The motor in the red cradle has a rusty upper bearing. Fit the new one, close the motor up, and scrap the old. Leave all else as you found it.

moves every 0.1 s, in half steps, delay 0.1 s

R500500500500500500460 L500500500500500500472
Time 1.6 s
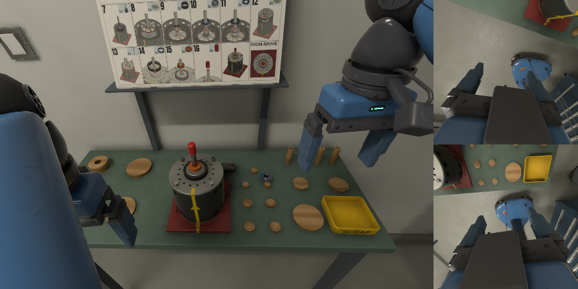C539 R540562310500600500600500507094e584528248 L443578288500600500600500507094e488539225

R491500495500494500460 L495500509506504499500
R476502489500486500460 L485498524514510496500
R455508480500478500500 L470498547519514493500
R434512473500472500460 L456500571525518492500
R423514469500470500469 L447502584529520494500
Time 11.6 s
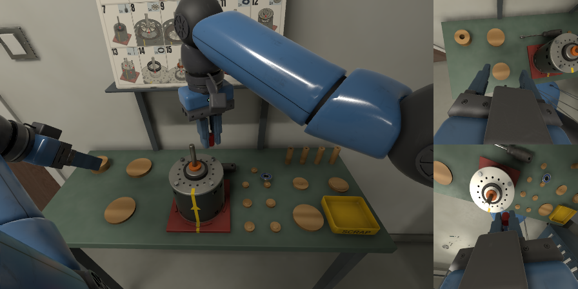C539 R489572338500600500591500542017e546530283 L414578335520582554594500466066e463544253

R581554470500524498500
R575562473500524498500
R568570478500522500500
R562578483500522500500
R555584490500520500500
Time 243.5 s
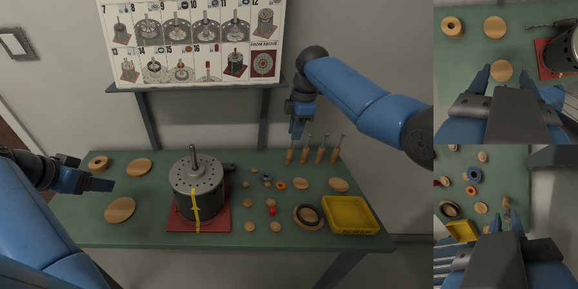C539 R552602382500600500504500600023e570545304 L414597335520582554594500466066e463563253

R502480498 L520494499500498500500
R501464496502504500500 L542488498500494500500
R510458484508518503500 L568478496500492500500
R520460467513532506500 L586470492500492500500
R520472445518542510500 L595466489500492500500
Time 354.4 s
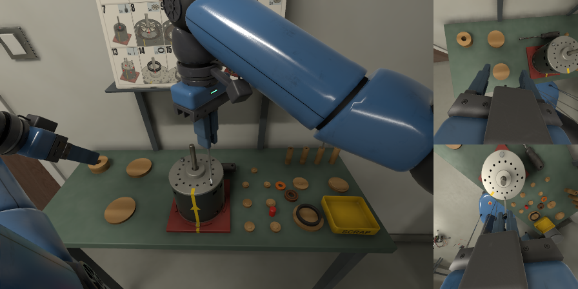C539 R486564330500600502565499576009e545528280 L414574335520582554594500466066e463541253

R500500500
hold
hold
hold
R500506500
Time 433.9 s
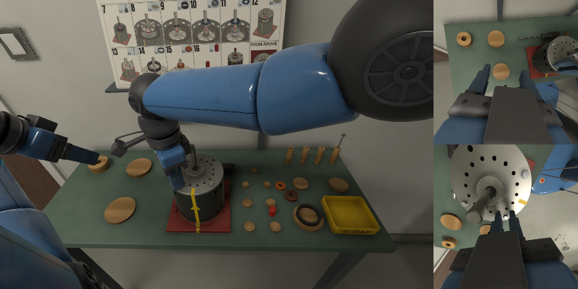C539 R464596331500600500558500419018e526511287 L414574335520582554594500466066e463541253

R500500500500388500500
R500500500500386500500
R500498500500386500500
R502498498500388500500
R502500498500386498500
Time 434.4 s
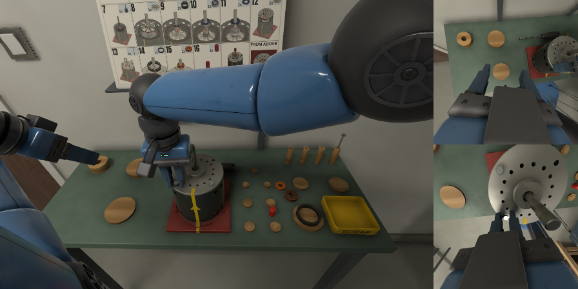C539 R464596331500600500599500514018e526511287 L414574335520582554594500466066e463541253

R500500500500386498500
R498498500500386500500
R500500500500388500500
R502500500500388500500
R500498500500386500500
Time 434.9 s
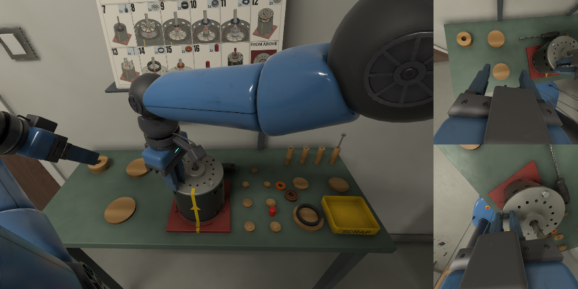C539 R464596331500600500533500594018e526511287 L414574335520582554594500466066e463541253

R500500500500386500500
R500500500500388500500
R502500500500388500500
R500498500500386500500
R500498500500386500500
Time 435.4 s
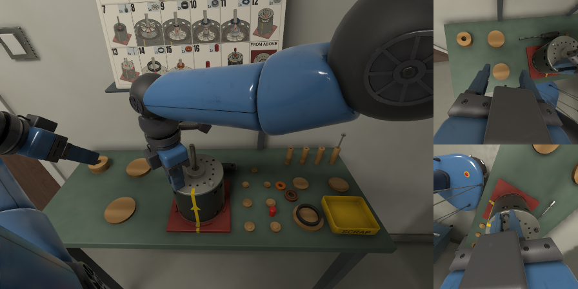C539 R464596331500600500432500573018e526511287 L414574335520582554594500466066e463541253

R500500500500386500500
R500500498500396500482
R500498500500436500500
R500500500500478500500
hold
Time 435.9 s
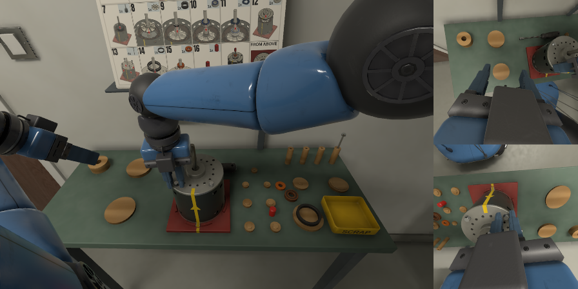C539 R464596331500600500401500489011e526510288 L414574335520582554594500466066e463541253

R502500500
hold
hold
R502500500502548500500
R502500500502596500500
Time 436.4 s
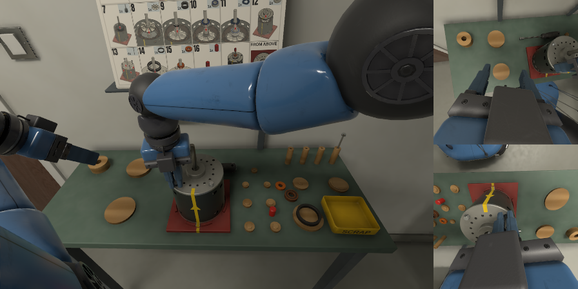C539 R464596331500600500401500488009e526511288 L414574335520582554594500466066e463541253

R502500500500612500500
R502500500500614500500
R502500500500614500500
R502500500500612500500
R502500500500614500500
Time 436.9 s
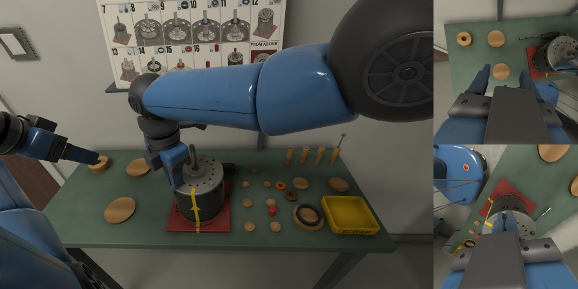C539 R464596331500600500429500571009e526511287 L414574335520582554594500466066e463541253

R502500500500614500500
R502500500500614500500
R502500500500612500500
R502500500500614500500
R502500498500614500500
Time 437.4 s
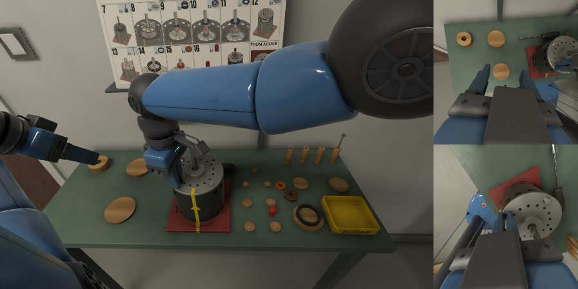C539 R464596331500600500540500592009e526510288 L414574335520582554594500466066e463541253

R502500498500614500500
R502500498500612500500
R502500498500612500500
R502500498500614500500
R502500498500614500500
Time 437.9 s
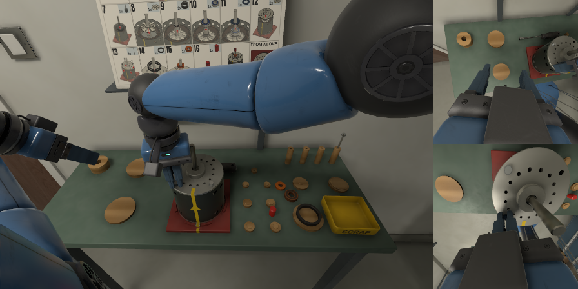C539 R464596331500600500600500507009e526510288 L414574335520582554594500466066e463541253

R502500498500614500500
R502500498500614500500
R502500498500614500500
R502500498500612500500
R502500498500612500500
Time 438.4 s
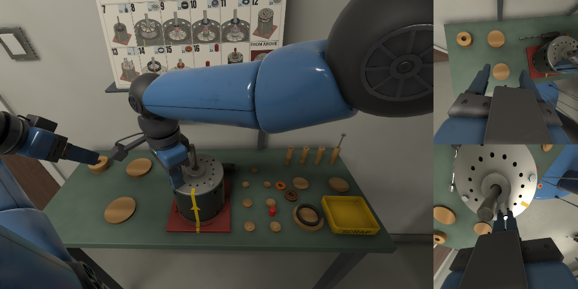C539 R464596331500600500552500414009e526510288 L414574335520582554594500466066e463541253

R500500498500614500500
R500500498502606500515
R500500500502566500509
R500500500500522500500
hold
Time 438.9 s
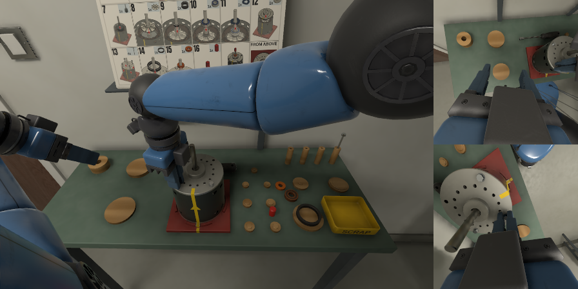C539 R464596331500600500462500407009e526510288 L414574335520582554594500466066e463541253

hold
hold
R500498500500492500500
R500498500500452500500
R500498500500408500500
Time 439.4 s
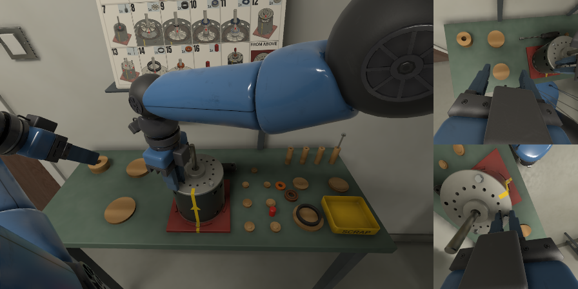C539 R464596331500600500462500408018e526510288 L414574335520582554594500466066e463541253

R500500500500390500500
R502500498500388500500
R500500498500388500500
R500500500500386500500
R500498500500386500500
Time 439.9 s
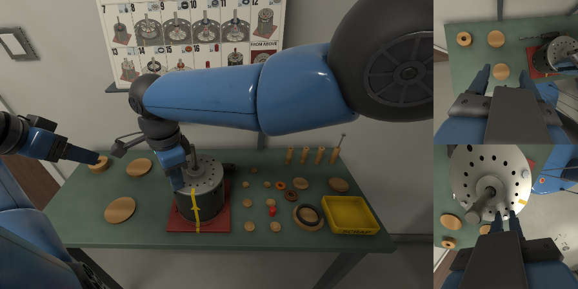C539 R464596331500600500558500418018e526511287 L414574335520582554594500466066e463541253

R502500500500388500500
R502500500500388500500
R500500500500386500500
R500500500500386498500
R500498500500388498500
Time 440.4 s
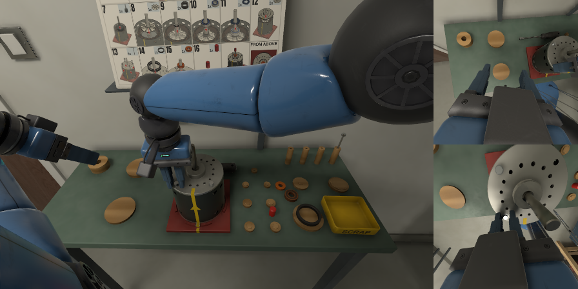C539 R464596331500600500600500503018e526511287 L414574335520582554594500466066e463541253

R500498500500386500500
R500500500500386500500
R502500498500386500500
R500498498500388500500
R502500500500388500500
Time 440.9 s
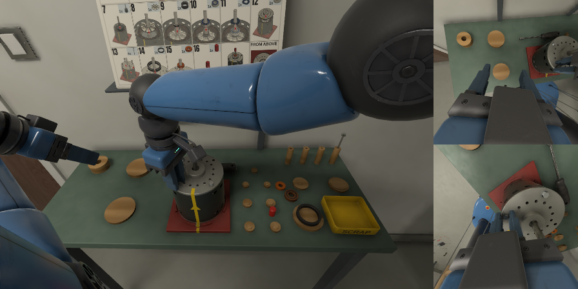C539 R464596331500600500533500594018e526511287 L414574335520582554594500466066e463541253

R500500500500386500500
R500500500500386500500
R500498500500388500500
R500500500500388500500
R500500500500386500500
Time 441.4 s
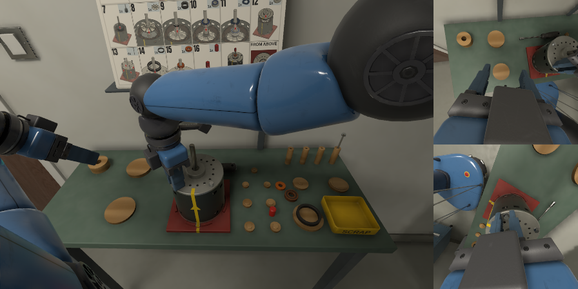C539 R464596331500600500432500573018e526511288 L414574335520582554594500466066e463541253

R500500500502386500500
R500498500502396500482
R500498498500436500500
R502500500500478500500
R502500500500496500500
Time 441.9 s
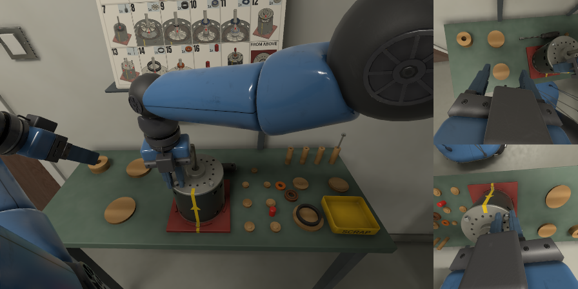C539 R464596331500600500401500489018e526511287 L414574335520582554594500466066e463541253

R500500500
hold
hold
hold
R502500500500548500500
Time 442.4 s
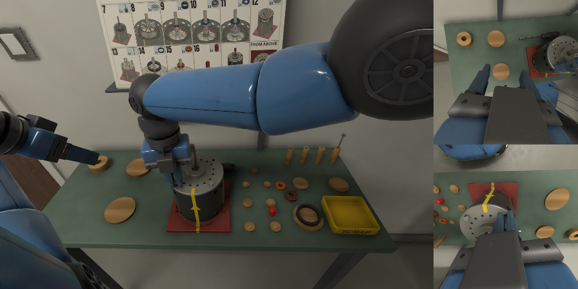C539 R464596331500600500401500487009e526511287 L414574335520582554594500466066e463541253

R502500500500594500500
R502500500500608500500
R502500500500608500500
R502500500500608500500
R502500500500608500500
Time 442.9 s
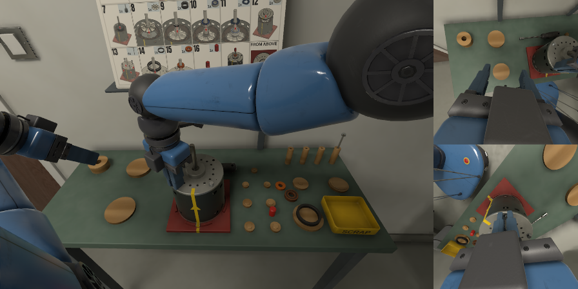C539 R464596331500600500427500568009e526511287 L414574335520582554594500466066e463541253

R502500500500610500500
R502500500500610500500
R502500500500608500500
R502500500500608500500
R502500500500610500500
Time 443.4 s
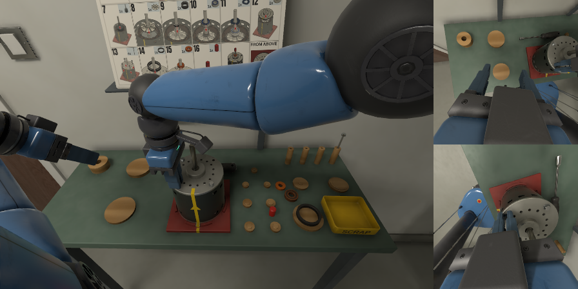C539 R464596331500600500523500597009e526510288 L414574335520582554594500466066e463541253

R502500498500610500500
R502500498500608500500
R502500498500600500500
R502500498500564500500
R502500498500524500500
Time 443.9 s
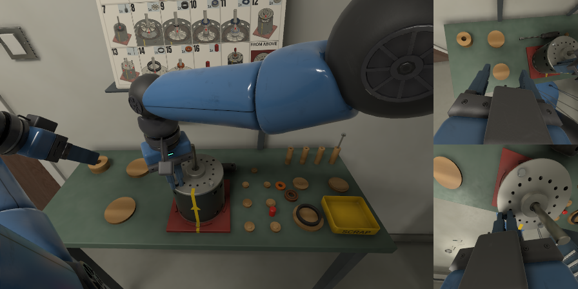C539 R464596331500600500591500542009e526510288 L414574335520582554594500466066e463541253

hold
hold
R502500500500530500500
R502500500500554500500
R502500500500540500500
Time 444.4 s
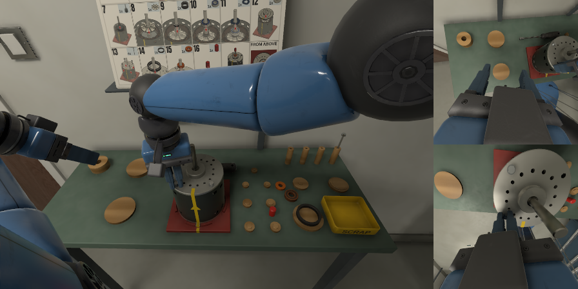C539 R464596331500600500598500518010e526511287 L414574335520582554594500466066e463541253

hold
hold
R502500500500500500514
R502500500500500500512
hold
hold
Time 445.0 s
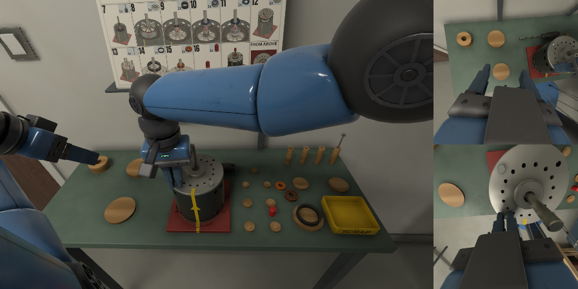C539 R464596331500600500600500507010e526511287 L414574335520582554594500466066e463541253

hold
hold
R498498500
hold
hold
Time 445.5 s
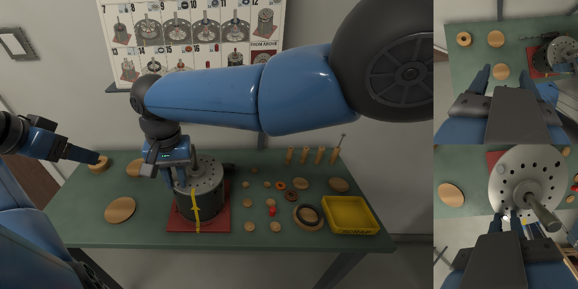C539 R464596331500600500600500506022e526511287 L414574335520582554594500466066e463541253

R500500500
hold
R502496500
R502480500
R506464501
R524458501500502500500
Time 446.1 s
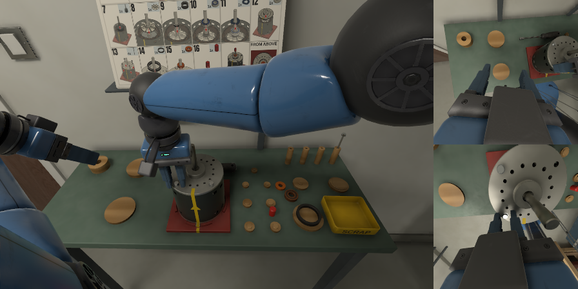C539 R464595331500600500600500507022e527512287 L414574335520582554594500466066e463541253

R549460501
R574464506
R592472509500502498500
R601480512
R601484516500502500500
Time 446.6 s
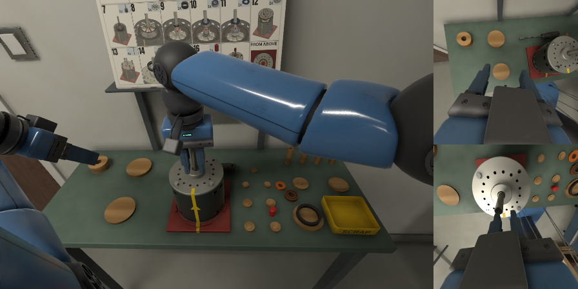C539 R480584332500600500600500505022e542526281 L414574335520582554594500466066e463541253

R602488520
R600492524500502498500
R599494526
R599496528500502498500
R597498531
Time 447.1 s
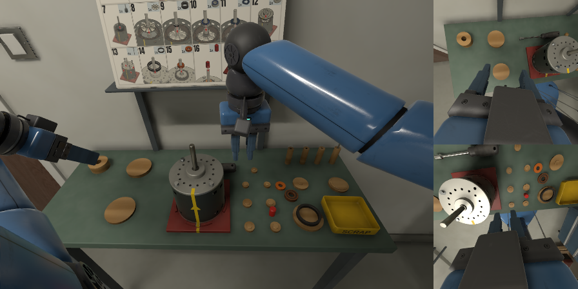C539 R507581338500600500600500503022e558534277 L414574335520582554594500466066e463541253

R598500533500502498500
R596500537500504500500
R594502539
R593504541500502498500
R593506543
